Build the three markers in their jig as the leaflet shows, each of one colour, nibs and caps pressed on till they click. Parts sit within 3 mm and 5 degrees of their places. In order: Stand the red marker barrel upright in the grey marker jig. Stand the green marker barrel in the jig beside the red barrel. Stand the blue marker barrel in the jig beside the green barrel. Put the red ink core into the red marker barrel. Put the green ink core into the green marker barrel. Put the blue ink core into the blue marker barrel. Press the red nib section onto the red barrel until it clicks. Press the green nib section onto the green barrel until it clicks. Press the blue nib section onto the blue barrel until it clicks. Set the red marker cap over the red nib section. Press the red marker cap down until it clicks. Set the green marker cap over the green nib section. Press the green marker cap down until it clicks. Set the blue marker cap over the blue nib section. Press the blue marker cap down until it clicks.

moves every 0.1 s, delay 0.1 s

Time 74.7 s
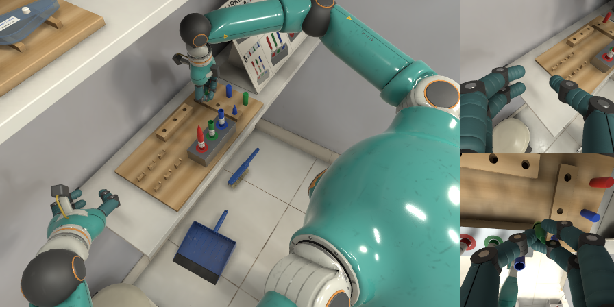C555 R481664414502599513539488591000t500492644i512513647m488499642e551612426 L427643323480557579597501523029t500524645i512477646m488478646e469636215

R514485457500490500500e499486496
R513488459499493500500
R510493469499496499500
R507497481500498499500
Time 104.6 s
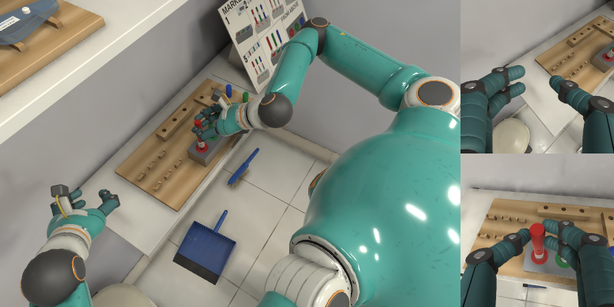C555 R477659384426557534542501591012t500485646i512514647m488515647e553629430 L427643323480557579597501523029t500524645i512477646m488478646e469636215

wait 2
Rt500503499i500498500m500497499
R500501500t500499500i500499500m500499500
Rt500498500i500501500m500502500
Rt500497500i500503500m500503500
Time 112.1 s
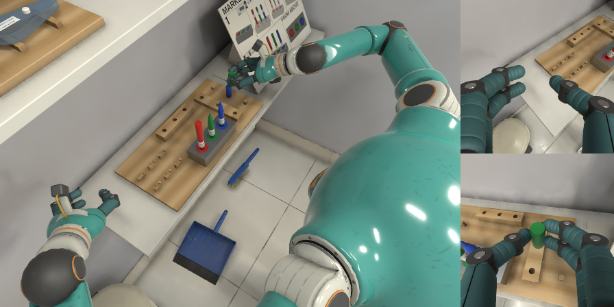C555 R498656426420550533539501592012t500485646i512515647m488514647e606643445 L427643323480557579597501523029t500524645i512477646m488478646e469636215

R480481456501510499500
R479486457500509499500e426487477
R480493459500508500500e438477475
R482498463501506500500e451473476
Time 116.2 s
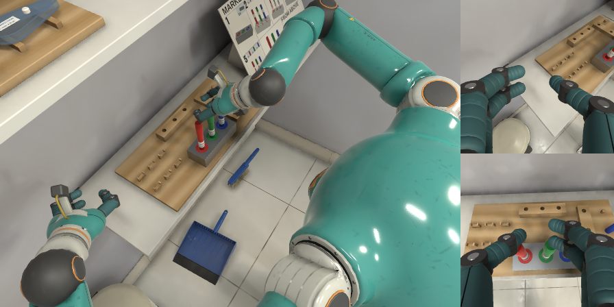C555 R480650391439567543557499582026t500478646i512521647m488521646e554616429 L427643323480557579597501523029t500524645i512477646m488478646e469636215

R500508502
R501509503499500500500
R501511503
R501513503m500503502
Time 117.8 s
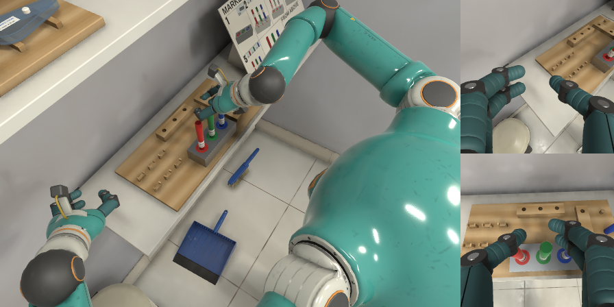C555 R480650394439567542557499582031t500478646i512521647m488531651e555617430 L426643323480557579597501523029t500524645i512477646m488478646e469636215

R513513543501496504500m500490496
R514518545502496505500
R514520545503495506500e554512521
R513521544503494507500m500498499
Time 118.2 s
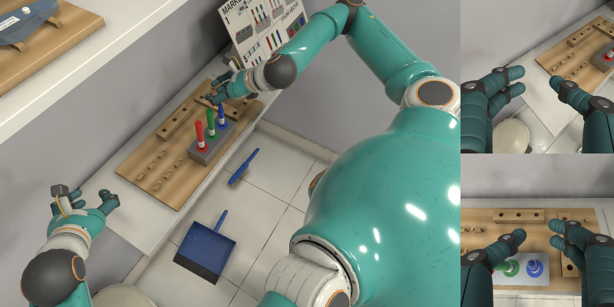C555 R487656413432561541552500585027t500478646i512521647m488522647e574622441 L427643323480557579597501523029t500524645i512477646m488478646e469636215

R513522543503494507500
R513524543503495506500
R512526542502496506500
R511528538502496505500
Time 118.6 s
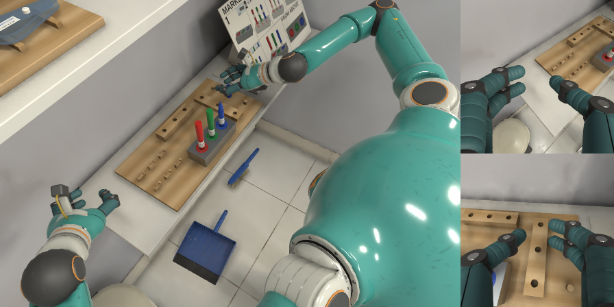C555 R493666432424552538545500589026t500478646i512521647m488521647e599627446 L427643323480557580597501523029t500524645i512477646m488478646e469636215

R510528532502497504500
R507523521
R503517510500499501500e505505499
R501509503
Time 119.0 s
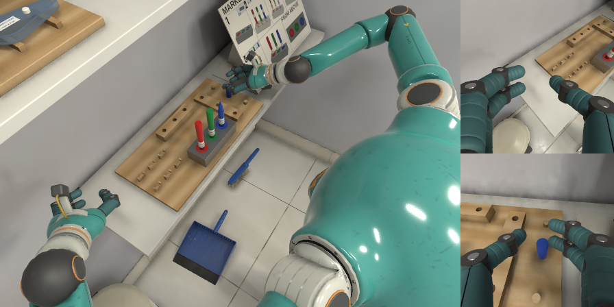C555 R497677443420548537542500591026t500478646i512521647m488521646e612632445 L427643323480557579597501523029t500524645i512477646m488478646e469636215

hold
hold
hold
R499503500
R499507501e501515499
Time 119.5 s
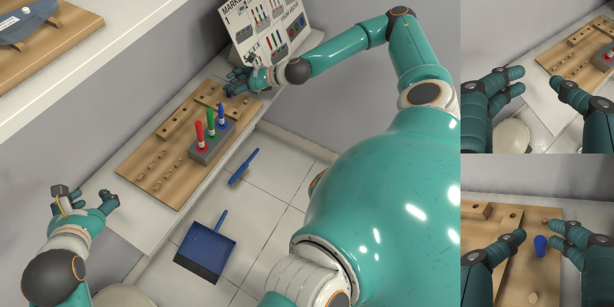C555 R497678444420547536541500591026t500478646i512521647m488521646e612632445 L427643323480557579597501523029t500524645i512477646m488478646e469636215

R499514501500500501500e505536496
R499518500500501501500t500505499i500495499m500496500e508549493
R500515500t500506499i500494499m500495500e506544491
R501510501t500506500e505529493
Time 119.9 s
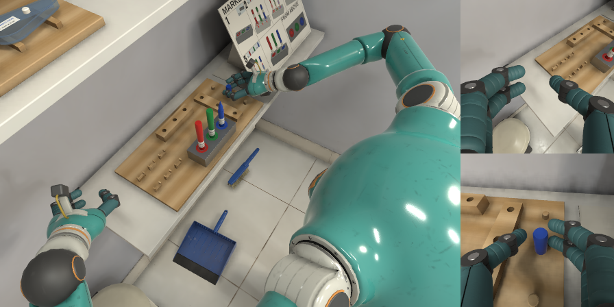C555 R497684444420547537542500591023t500480646i512520647m488520647e614646444 L427643323480557579597501523029t500524645i512477646m488478646e469636215

Rt500504500i500495500m500495500e503514496
R500501500t500504500i500496500m500495500
Rt500501500i500495500m500499500
Rt500502499i500499499m500498499
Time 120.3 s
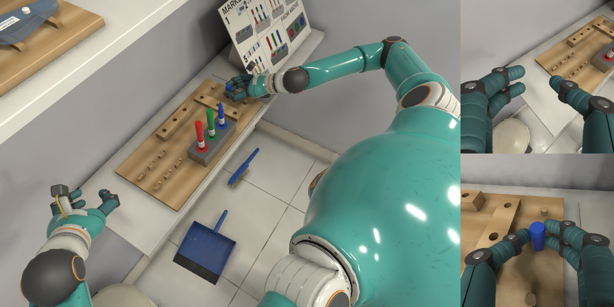C555 R497686445420547537542500591014t500484646i512515647m488516647e615653442 L427643323480557579597501523029t500524645i512477646m488478646e469636215

Rt500506497i500497498m500496498
hold
R500498500t500506498i500496499m500495499
R500494500
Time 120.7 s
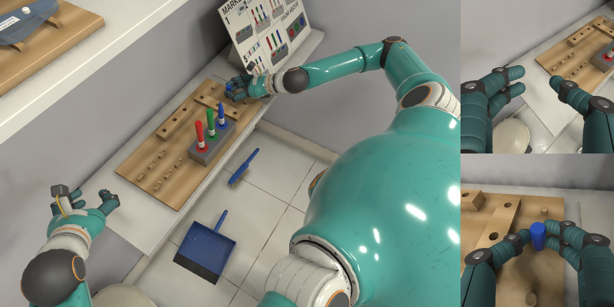C555 R497686444420547537542500591013t500485645i512515646m488516647e615653442 L427643323480557579597501523029t500524645i512477646m488478646e469636215

R500488500
R500483500m500495498
R499478499500499500500
R499472496500497500500
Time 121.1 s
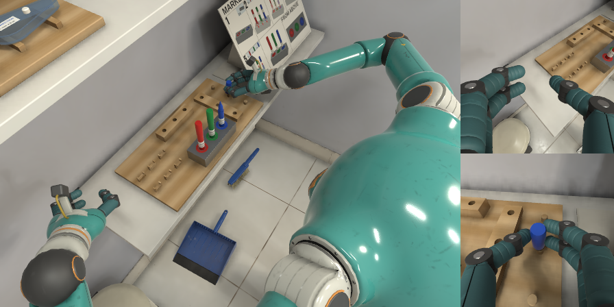C555 R497680444420547537542500591013t500485645i512515646m488516647e615650442 L427643323480557579597501523029t500524645i512477646m488478646e469636215

R498466490500494499500
R497464484500490498500
R496466478499488498500
R496470474499487499500e497475502
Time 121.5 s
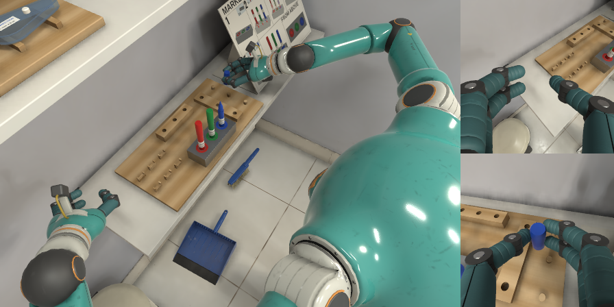C555 R496665439417548528531499595013t500485645i512515646m488516646e615641444 L427643323480557579597501523029t500524645i512477646m488478646e469636215

R495474472500486499500e496478502
R494477470500485499500e495483502
R494481468500485500500e492488501
R493482465500486500500
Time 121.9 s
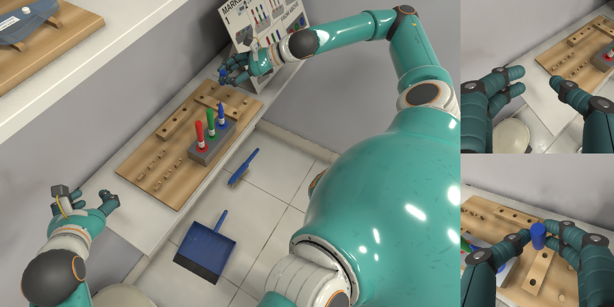C555 R493654426414549509511499599013t500485645i512515646m488516646e613632445 L427643323480557579597501523029t500524645i512477646m488478646e469636215

R493485463499488500500
R493489463499490500500
R494493468500492500500
R496498478
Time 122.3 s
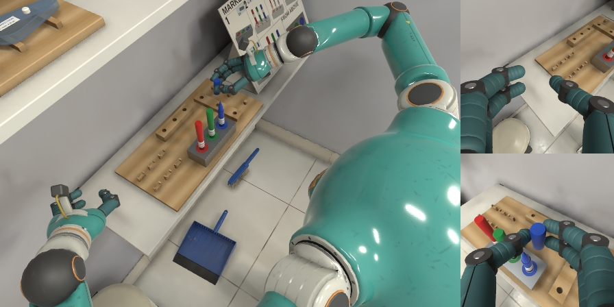C555 R489648409413549494493500600013t500485645i512515646m488516646e606630446 L427643323480557579597501523029t500524645i512477646m488478646e469636215

R498501488500498501500
hold
R500500500500500500500
hold
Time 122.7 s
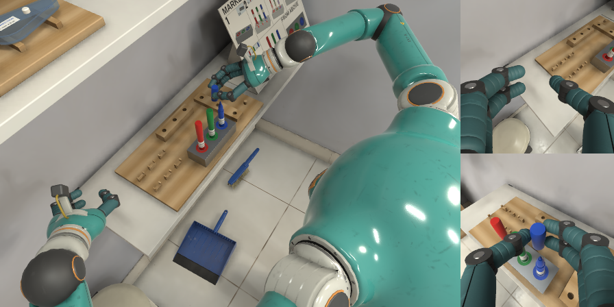C555 R488648405413549492490500600013t500485645i512515646m488516646e602631446 L427643323480557579597501523029t500524645i512477646m488478646e469636215

hold
R503500501500500499500
R506501501500500497500
R507501501500500495500
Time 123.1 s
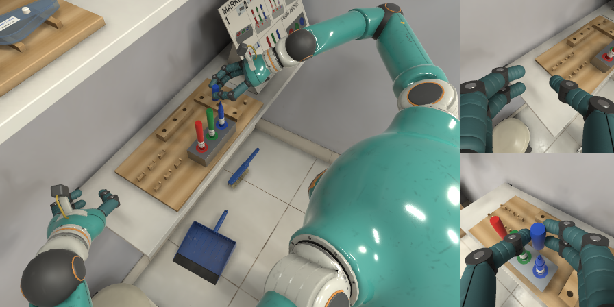C555 R489648405414550492491500600013t500485645i512515646m488516646e603631446 L427643323480557579597501523029t500524645i512477646m488478646e469636215

R507503501499500495500
R505507501499500497500
R502511501
R500513500
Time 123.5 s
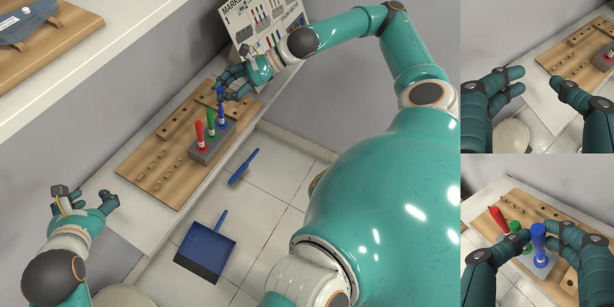C555 R492651405417555491491502600013t500485645i512515646m488516646e604629446 L427643323480557579597501523029t500524645i512477646m488478646e469636215

R500514499
R500513499
R500511500e500503499
R500509500
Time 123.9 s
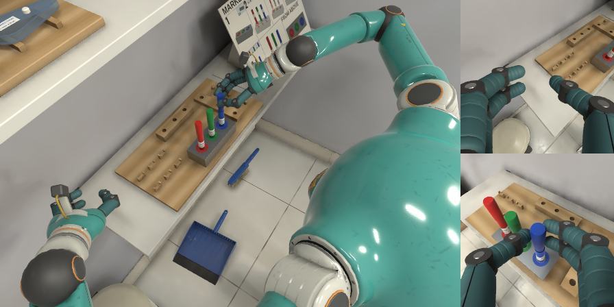C555 R491656405417555491491501600013t500485645i512515646m488516646e605632446 L427643323480557579597501523029t500524645i512477646m488478646e469636215

R500507500
R500505500
hold
hold
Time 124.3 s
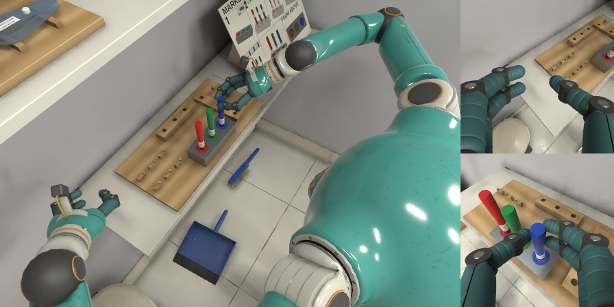C555 R491659405417555491491502600013t500485645i512515646m488516646e605633446 L427643323480557579597501523029t500524645i512477646m488478646e469636214

Rt500503499i500497499m500497499
R500501500t500501500i500499500m500499500
Rt500499500i500501500m500501500
Rt500498500i500502500m500502500
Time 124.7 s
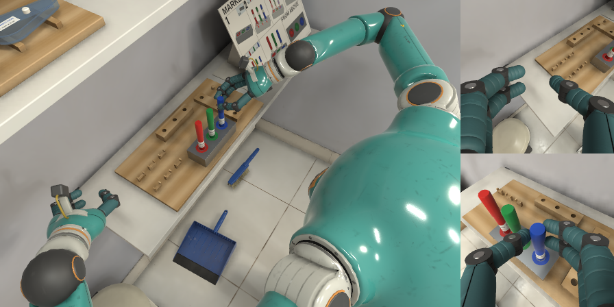C555 R491659405417555491491502600014t500485645i512515647m488516647e605633446 L427643323480557579597501523029t500524645i512477646m488478646e469636214

R500498500t500497500i500504500m500503500
R500496500t500496500i500505500m500505500
R500493500t500496500m500503500
R500489500t500497500i500503500
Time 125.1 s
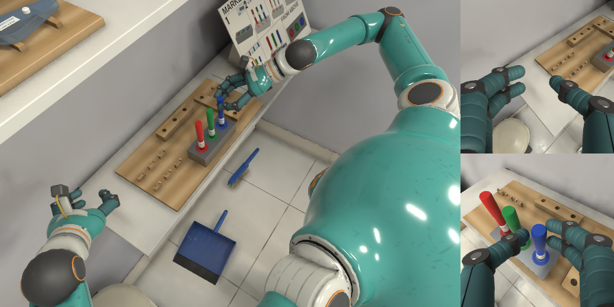C555 R491658405417555491491501600021t500481646i512519647m488520647e605633446 L427643323480557579597501523029t500524645i512477646m488478646e469636214

R499484500501500497500t500498500
R498480498502500494500
R498480493502500492500t500499500
R498483490502500491500
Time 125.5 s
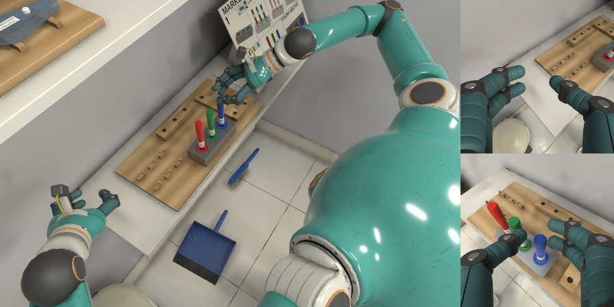C555 R491651404420559492491501600025t500479646i512521647m488521647e602628446 L427643323480557579597501523029t500524645i512477646m488478646e469636214

R498494489502500493500
R498505492501500495500
R498509496
R499509500
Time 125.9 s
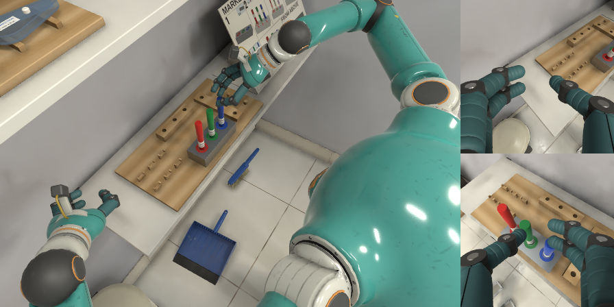C555 R490650400426567493491500600025t500478646i512521647m488521647e594624445 L427643323480557579597501523029t500524645i512477646m488478646e469636214

R500509502
R500509502m500501500
R499511502
R499513502m500504502
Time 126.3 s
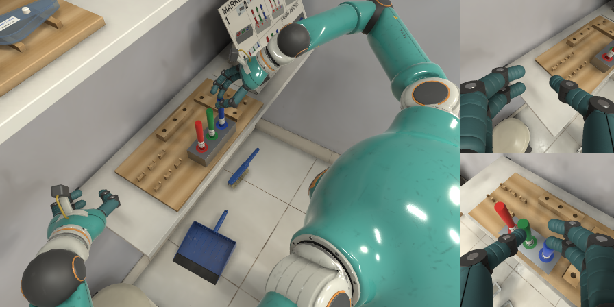C555 R490651401425566494491499600024t500478646i512521647m488518645e594625446 L427643323480557579597501523029t500524645i512477646m488478646e469636214

R500515502
R500516502m500507504
R500516502m500509505
Rm500510505
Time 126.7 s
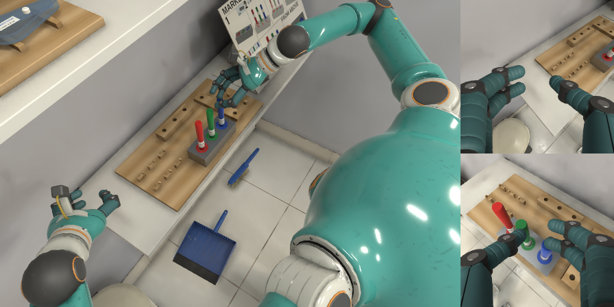C555 R489652402424565494491498600023t500478646i512521647m488516644e594626446 L427643323480557579597501523029t500524645i512477646m488478646e469636214

Rm500511506
Rm500512506
Rm500513506
Rm500514505
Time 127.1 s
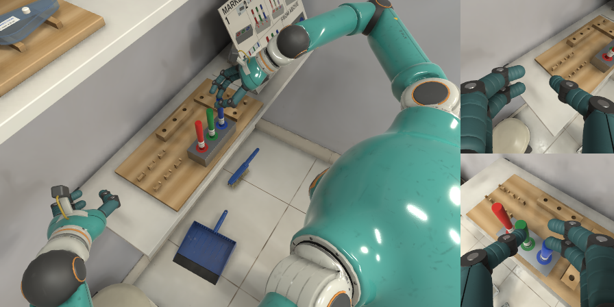C555 R489651402424565494490498600024t500478646i512521647m488517645e594626446 L427643323480557579597501523029t500524645i512477646m488478646e469636214

R501514501m500514505
R502504498m500514505e499496500
R504492496m500513505e498489499
R506480496498499497500m500510503
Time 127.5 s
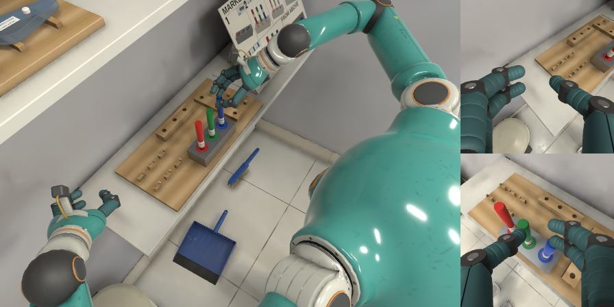C555 R490651401426567494491499600027t500478646i512521647m488525648e594625446 L427643323480557579597501523029t500524645i512477646m488478646e469636214

R510469497499498498500t500496500i500504500m500505500
R519466497500496496500t500488500i500512500m500505497
R526466497501495494500m500502497
R530471496501495495500
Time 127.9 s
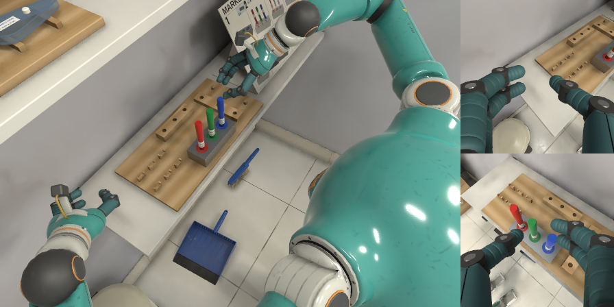C555 R496638399430570490486500599041t500472646i512527647m488533649e596618445 L427643323480557579597501523029t500524645i512477646m488478646e469636215

R530478495501495496500m500500499
R523489496500497497500
R515498498500499498500
R507501499
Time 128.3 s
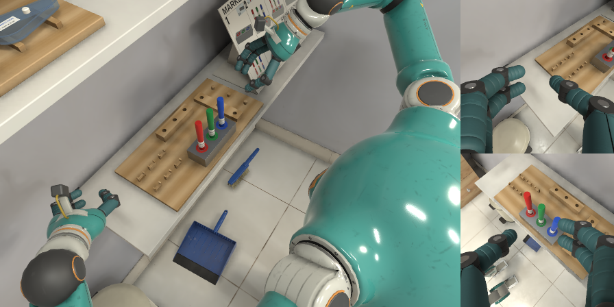C555 R508630397434574487481500598049t500466646i512533647m488533647e603611444 L427643323480557579597501523029t500524645i512477646m488478646e469636215

hold
hold
hold
hold
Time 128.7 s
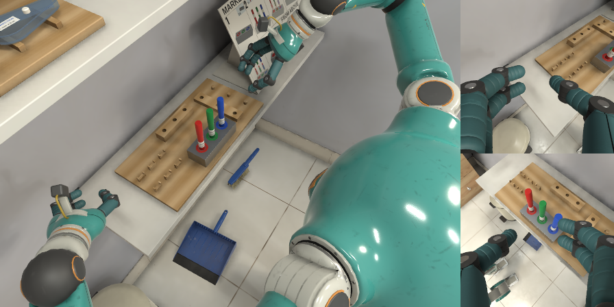C555 R509630396434574487481500598049t500466646i512533647m488533647e605611444 L427643323480557579597501523029t500524645i512477646m488478646e469636215

hold
hold
hold
hold
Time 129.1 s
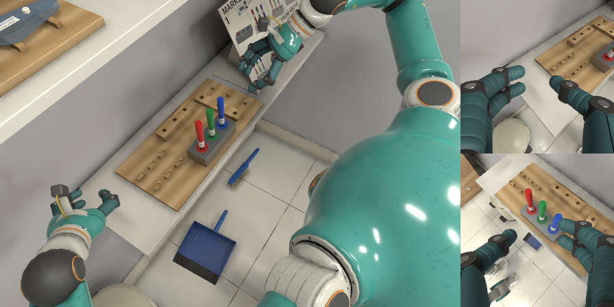C555 R509630396434574487481500598049t500466646i512533647m488533647e605611444 L427643323480557579597501523029t500524645i512477646m488478646e469636215

done
